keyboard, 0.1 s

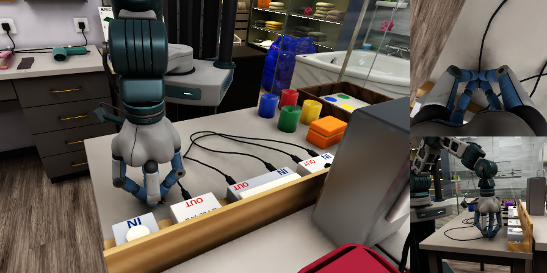R -85 341 346, -1 100 0, 95 1 30, 12, tips 0 -13 155, 13 0 155, 0 17 157, -17 0 157. Base. Camera 360, 3 53 85, 100 -5 0

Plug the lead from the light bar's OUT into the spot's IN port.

> d1 x12
